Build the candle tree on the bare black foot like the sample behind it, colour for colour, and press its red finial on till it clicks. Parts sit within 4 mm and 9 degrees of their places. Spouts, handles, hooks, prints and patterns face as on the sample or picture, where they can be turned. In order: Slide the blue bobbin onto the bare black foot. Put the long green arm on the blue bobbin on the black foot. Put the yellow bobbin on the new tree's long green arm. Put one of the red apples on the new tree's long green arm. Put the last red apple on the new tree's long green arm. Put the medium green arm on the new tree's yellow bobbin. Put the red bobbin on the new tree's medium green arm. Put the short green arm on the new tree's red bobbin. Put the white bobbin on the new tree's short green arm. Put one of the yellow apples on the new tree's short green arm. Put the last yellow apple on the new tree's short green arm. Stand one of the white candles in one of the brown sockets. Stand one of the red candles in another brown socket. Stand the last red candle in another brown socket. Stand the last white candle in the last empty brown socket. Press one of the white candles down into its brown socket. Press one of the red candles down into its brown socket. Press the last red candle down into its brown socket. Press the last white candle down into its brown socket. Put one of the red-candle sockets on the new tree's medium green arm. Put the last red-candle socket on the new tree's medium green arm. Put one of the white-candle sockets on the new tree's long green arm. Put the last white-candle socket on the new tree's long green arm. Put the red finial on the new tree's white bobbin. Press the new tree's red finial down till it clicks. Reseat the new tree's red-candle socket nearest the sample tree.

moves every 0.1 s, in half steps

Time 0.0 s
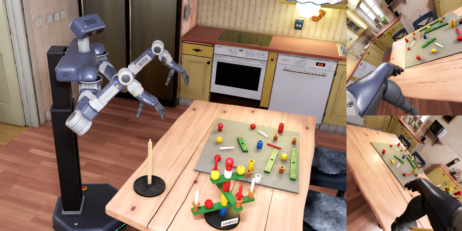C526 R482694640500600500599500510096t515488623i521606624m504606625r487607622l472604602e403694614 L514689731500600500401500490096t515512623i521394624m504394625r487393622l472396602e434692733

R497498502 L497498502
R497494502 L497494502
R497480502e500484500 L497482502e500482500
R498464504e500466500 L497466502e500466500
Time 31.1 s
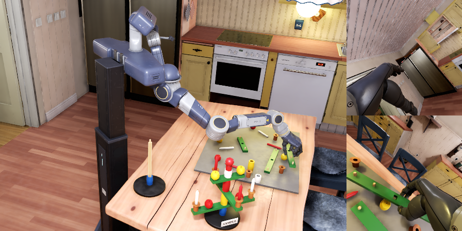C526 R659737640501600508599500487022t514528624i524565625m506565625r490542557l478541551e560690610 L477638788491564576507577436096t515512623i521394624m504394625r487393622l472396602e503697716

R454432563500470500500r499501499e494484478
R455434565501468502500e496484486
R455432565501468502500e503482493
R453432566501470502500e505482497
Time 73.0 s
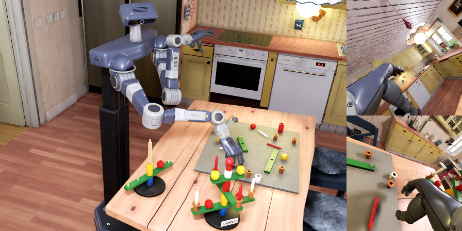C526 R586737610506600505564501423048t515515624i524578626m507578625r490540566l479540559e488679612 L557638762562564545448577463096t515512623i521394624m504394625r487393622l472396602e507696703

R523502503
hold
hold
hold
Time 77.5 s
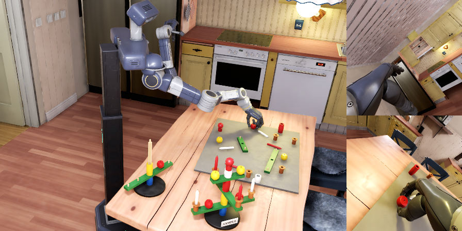C526 R632749727501600508599500484028t515525624i524568625m506569625r490540565l479540559e553685669 L509638823518564574484577438096t515512623i521394624m504394625r487393622l472396602e508696747

Rt502522494i499489497m500491497
Ri499488497m500490497r500500497l501500497
Rr500500497
Ri498488497l501501498
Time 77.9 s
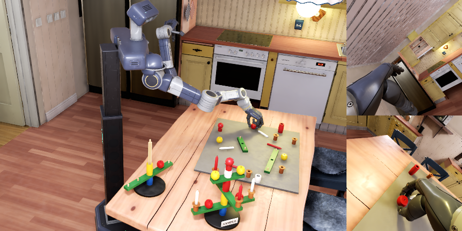C526 R632749727501600508599500484025t514527624i525567625m506568624r490540561l479540556e553685669 L509638823518564574484577438096t515512623i521394624m504394625r487393622l472396602e508696747

Rr500500497l500500498
hold
Rt503521494r500501497l500500498
R497486499
R495464496e504480491
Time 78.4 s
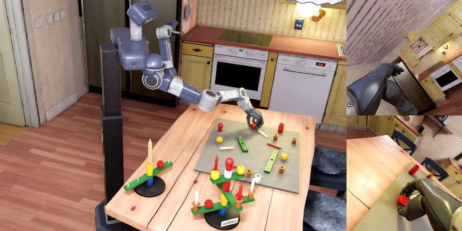C526 R632749727501600508599500484025t514527624i525567625m506567625r490541558l479540553e553685669 L509638823518564574484577438096t515512623i521394624m504394625r487393622l472396602e508696747

R486448481500494500500r499501499l500501499e500474465
R473442451500486500500e487478428
R463440431500480500500e474480408
R459438424500478500500r500501499l500501499e467478408
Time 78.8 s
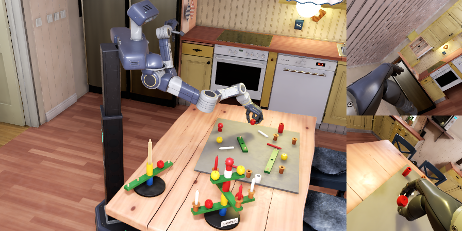C526 R627737718501600508600500493025t514527624i525567625m506567625r490541557l478541552e550679654 L509638824518564574484577438096t515512623i521394624m504394625r487393622l472396602e508696747

R459438424498478501500
R460436426498478501500
R461436428501476502500
R460438426501476502500e447474429
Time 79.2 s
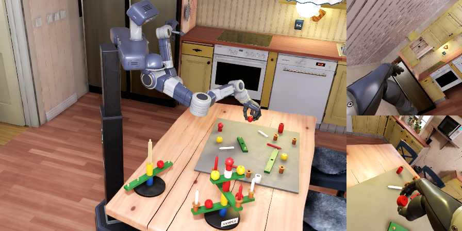C526 R618723701499600508599500510025t514527624i525567625m506567625r490542556l478542551e539675635 L509638823518564574484577438096t515512623i521394624m504394625r487393622l472396602e508697747

R460438426498478501500
R458436427498478501500
R458436427501478502500
R460436426501478502500
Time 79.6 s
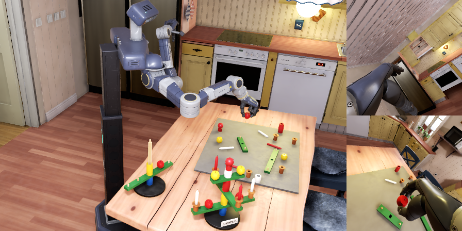C526 R610709685498600507596500527025t514527624i525567625m506567625r490542556l478542551e526670622 L509638823518564574484577438096t515512623i521394624m504394625r487393622l472396602e508696747

R461440428498478501500
R463442431498480501500e453482470
R468450444500484500500
R476464461500488500500
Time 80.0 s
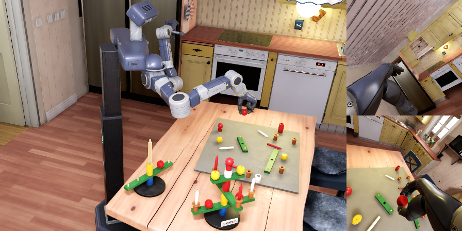C526 R602697670497600507591500541025t514527624i525567625m506567625r490542556l478542551e516667616 L509638823518564574484577438096t515512623i521394624m504394625r487393622l472396602e509696747

R485478476500492500500
hold
hold
R497498502499500503500
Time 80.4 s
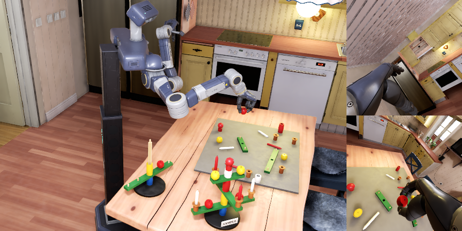C526 R600695666497600507590500544025t514527624i525567625m506567625r490542556l478542551e514667615 L509638823518564574484577438096t515512623i521394624m504394625r487393622l472396602e509696747

R497498502
hold
B500500498
B499500490
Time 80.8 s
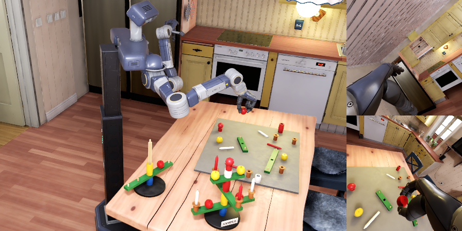C526 R600694666496600506590501544025t514527624i525567625m506567625r490542556l478542551e514666615 L509638823518564574484577438096t515512623i521394624m504394625r487393622l472396602e509696747

Rt504520493i497487496r500501500 B497499479
B495499469
B493498459
B492498450
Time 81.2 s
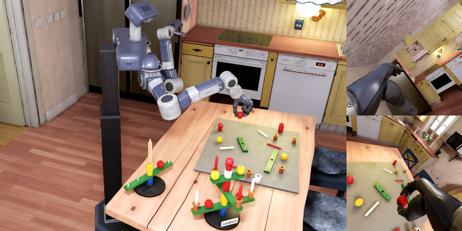C526 R592695652496600507593501535025t516527624i524567625m506567625r490543556l478542551e502666608 L516638816525564572479577439096t515512623i521394624m504394625r487393622l472396602e508696740

B491498442
B491498436
B490498430
R498498504499500498500t502520494 B489498426
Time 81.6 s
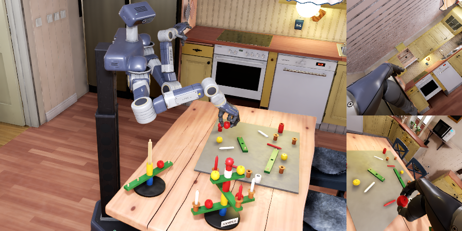C526 R571695623498600507599501517025t516527624i524567625m506567624r490543556l478542551e474666598 L528638800538564566467577445096t515512623i521394624m504394625r487393622l472396602e506696726

R497498502 B488498424
B488497423
B488497423
B489498425
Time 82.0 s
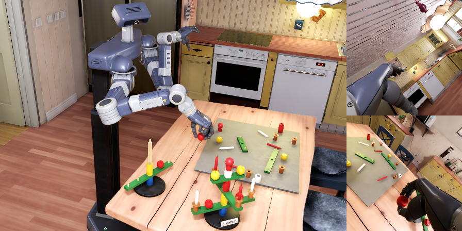C526 R537695595500600507600500493025t515527624i524567625m506567624r490543556l478542551e437667594 L537638776553564555455577454096t515512623i521394624m504394625r487393622l472396602e499696710

B490498429
B490498434
B491498441
B492498448
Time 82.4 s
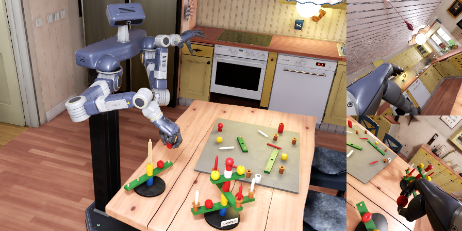C526 R504695578502600507596501472025t515527624i524567625m506567624r490543556l478542551e406667597 L542638755563564543447577464096t515512623i521394624m504394625r487393622l472396602e490696699

B494499457
B495499466
Rt501520494 B497499476
B498499487
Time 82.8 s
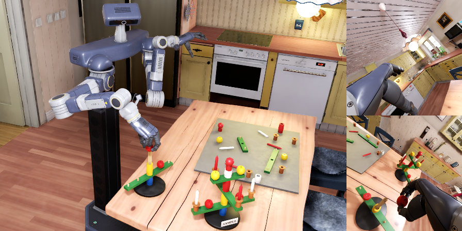C526 R485694571502600507592500462025t515527624i524567625m506567625r490543556l478542551e390667601 L542638744568564536443577470096t515512623i521394624m504394625r487393622l472396602e485696693

hold
hold
hold
hold
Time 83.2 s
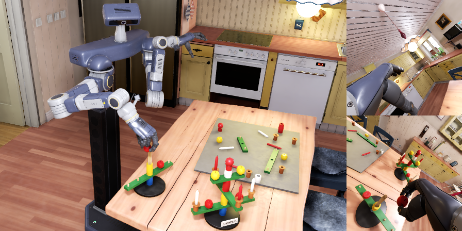C526 R485695571502600507592501461025t514527624i524567625m506567625r490543556l478542551e389667601 L542638743568564536443577471096t515512623i521394624m504394625r487393622l472396602e485696693

hold
R495522503
R491548501
R487574498500502500500
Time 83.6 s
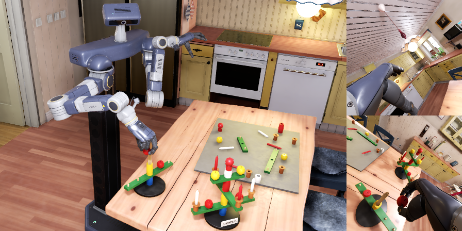C526 R484700571502600507592501461025t514527624i524567625m506567625r490543556l478542551e388670602 L542638743568564536443577471096t515512623i521394624m504394625r487393622l472396602e484696693

R485592498500504500500e480546517
R483596499
R483590499499502498500
R488570500
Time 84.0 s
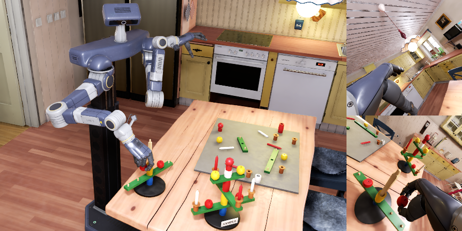C526 R480721569503600507591500459025t514527624i524567625m506567625r490543556l478542551e384682607 L542638743568564536443577471096t515512623i521394624m504394625r487393622l472396602e484696693

R492546502
R497522502
hold
R499498503
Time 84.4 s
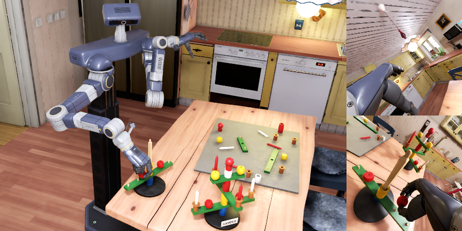C526 R479727569503600507591500459025t514527624i524567625m506567625r490543556l478542551e384686608 L542638743568564536443577471096t515512623i521394624m504394625r487393622l472396602e484696693

hold
R496498505
R483504510498502501500e486500508
R472510515496502500500e473500517
R476510515e477506516
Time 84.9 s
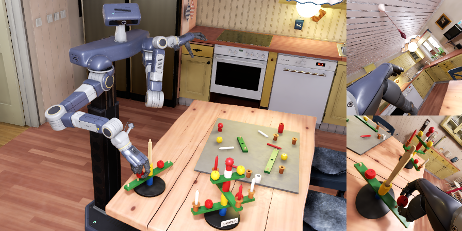C526 R476729571503600505591500458025t514527624i524567625m506567625r490543556l478542551e380686610 L542638743568564536443577471096t515512623i521394624m504394625r487393622l472396602e484696693

R487510510
R496510505
R501508502
R501506502
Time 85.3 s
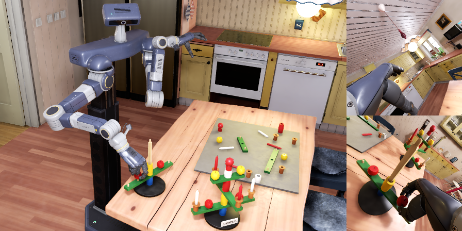C526 R475731571503600505591499458025t514527624i524567625m506567625r490543556l478542551e379687612 L542638743568564536443577471096t515512623i521394624m504394625r487393622l472396602e485696692

R499506503
R497504502502500496500
R497504499504500495500
R497506499504500495500
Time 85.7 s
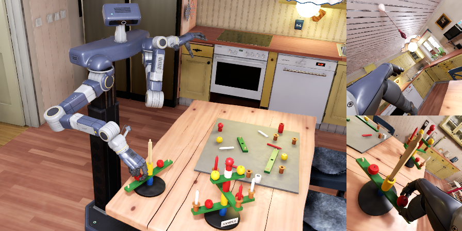C526 R474733571505600507591498458025t514527624i524567625m506567625r490543556l478542551e379689613 L542638743568564536443577471096t515512623i521394624m504394625r487393622l472396602e484696692

R498508501504500495500
R498514501505500497500
R499518503
R500512504498500501500
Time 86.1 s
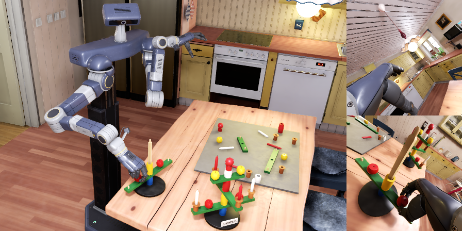C526 R474735571508599510591497458025t514527624i524567625m506567624r490543556l478542551e379691614 L542638743568564536443577471096t515512623i521394624m504394625r487393622l472396602e484696693

R500502504494500506500
R501494506492500507500
R501492506494500506500
hold
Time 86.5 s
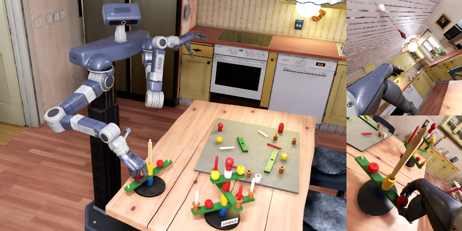C526 R475734571504600505591499458025t514527624i524567625m506567625r490543556l478542551e379690613 L542638743568564536443577471096t515512623i521394624m504394625r487393622l472396602e484696693

hold
R499498503
hold
Rt502515496i498490497m500494498
Rt501505499i499497499m500498499
Rt500499500i500501500m500501500
Rt500498500i500502500m500502500
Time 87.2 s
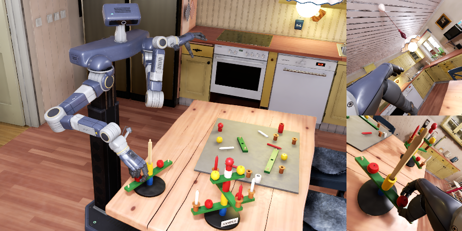C526 R475734571503600505591499459029t514525624i524568625m506568625r490543556l478542551e379690613 L542638743568564536443577471096t515512623i521394624m504394625r487393622l472396602e484696692

Rt500498500i500502500m500502500
hold
hold
hold
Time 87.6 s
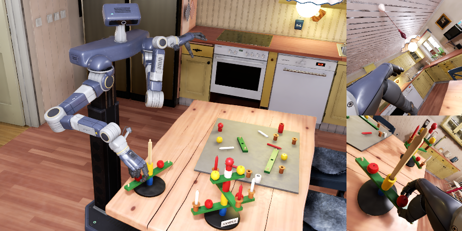C526 R475734571503600505591499458031t514523624i524570625m506570625r490543556l478542551e379690613 L542638743568564536443577471096t515512623i521394624m504394625r487393622l472396602e484696692

R499478503t500496500i500504500m500504500r500498502l500499501
R500458500t501496500r500499504l500500503e498474489
R506448499r500497505l500499504
R518446496500504500500r500499506l501498506
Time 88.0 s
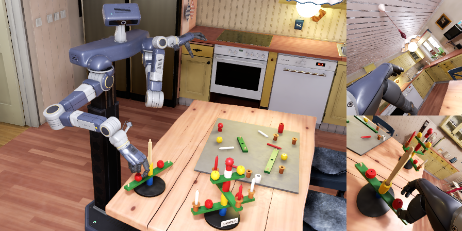C526 R476726570504600505591499458039t515520624i524574625m506574625r490540561l478541554e379685611 L542638743568564536443577471096t515512623i521394624m504394625r487393622l472396602e484696692

R549450491500514500500i500501500
R576456486500520500500r500501503
R587458489500522500500m501501501r500500502l500500502e573460455
R590458494500524500500r500500502e577456460
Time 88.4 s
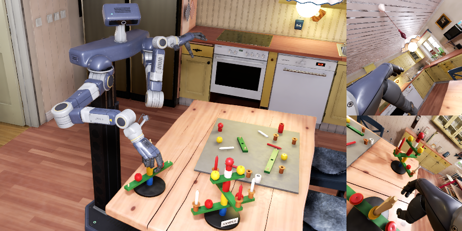C526 R492716567504600505583500445040t515520624i524574625m506574625r490540565l479539559e392678602 L542638743568564536443577471096t515512623i521394624m504394625r487393622l472396602e484696693

R590456501500524500500e587458466
R589454507499524498500e585462474
R587454512499526498500
R586454518500526500500
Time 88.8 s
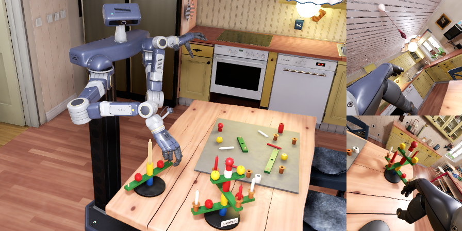C526 R510708568505600505573499432040t515519624i524575625m507575626r490540566l478539559e411669596 L542638743568564536443577471096t515512623i521394624m504394625r487393622l472396602e484696692

R585456523500524500500
R585456528499524498500
R584456533499524498500e596462512
R581456540500524500500e594456520
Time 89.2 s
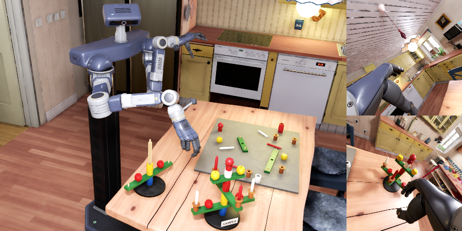C526 R532697574506600504557500418040t515519624i524575625m507575626r490540566l478539559e432661596 L542638743568564536443577471096t515512623i521394624m504394625r487393622l472396602e484696692

R574458544502522499500
R565462542499520498500
R550472535499516498500
R532482525500510500500t500500501
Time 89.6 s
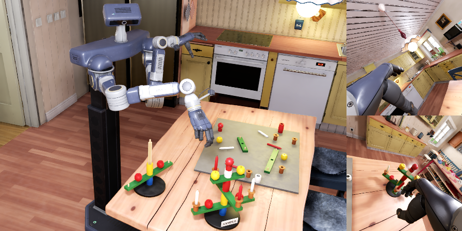C526 R545690582508600504545500411040t515519624i524575625m507575626r490540566l478539559e449654602 L542638743568564536443577471096t515512623i521394624m504394625r487393622l472396602e484696692

R514490512500504500500
R503496505
hold
hold
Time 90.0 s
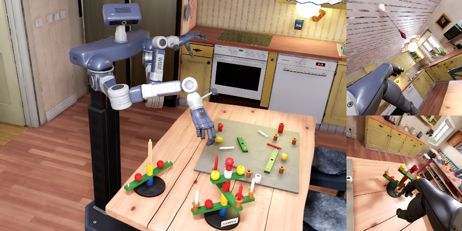C526 R546689582508600504545500410040t515519625i524575625m507575626r490540566l478539559e452653603 L542638743568564536443577471096t515512623i521394624m504394625r487393622l472396602e484696692

hold
hold
B501499503
B505494512
B510488525
